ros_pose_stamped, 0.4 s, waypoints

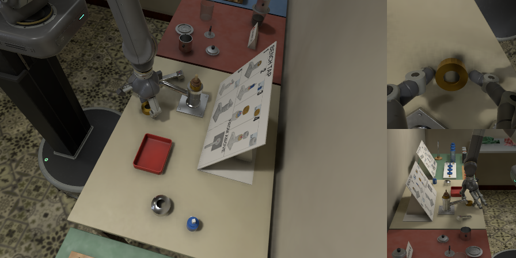R 442 -50 25, 0 0 -100, -75 66 0, 57, tips 0 -41 175, 30 122 160, 0 39 178, -30 123 158. Camera 695 -588 786, -7 54 -84, 97 24 8
pose: {position: {x: 0.4416, y: -0.0498, z: 0.0246}, orientation: {x: -0.411, y: 0.912, z: 0.000, w: 0.000}}
gripper: {position: 0.0571}
thumb: {thumb_x: 0.0000, thumb_y: -0.0411, thumb_z: 0.1753}
index: {index_x: 0.0303, index_y: 0.1218, index_z: 0.1596}
middle: {middle_x: 0.0000, middle_y: 0.0393, middle_z: 0.1780}
ring: {ring_x: -0.0303, ring_y: 0.1232, ring_z: 0.1582}

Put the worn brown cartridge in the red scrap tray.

pose: {position: {x: 0.4442, y: -0.0481, z: 0.0709}, orientation: {x: -0.386, y: 0.922, z: -0.002, w: 0.010}}
gripper: {position: 0.0626}
thumb: {thumb_x: 0.0000, thumb_y: -0.0434, thumb_z: 0.1753}
index: {index_x: 0.0303, index_y: 0.1256, index_z: 0.1562}
middle: {middle_x: 0.0000, middle_y: 0.0409, middle_z: 0.1780}
ring: {ring_x: -0.0303, ring_y: 0.1244, ring_z: 0.1568}
